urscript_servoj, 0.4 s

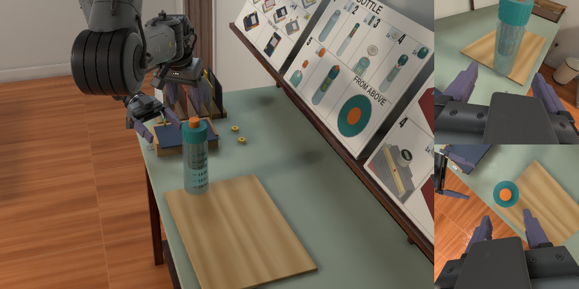R joints -29 48 -49 136 -2 -64 11, 132 -112 326, 17 25 -95, 82 -57 0, 55. L joints -24 25 -49 66 -10 39 -12, 94 44 147, 43 -85 -31, -89 -46 0, 94. Torso joints 788. Base. Camera -95 -1202 920, 22 81 -55, 96 -27 0
servoj([-0.5026, 0.8346, -0.8565, 2.3707, -0.0416, -1.1232, 0.1983]) # right
rq_move(106) # right
servoj([-0.4197, 0.4416, -0.8525, 1.1576, -0.1797, 0.6740, -0.2090]) # left
rq_move(0) # left
set_torso([0.788])
set_base([0.000, 0.000, 0.0000])

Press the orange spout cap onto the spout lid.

halt
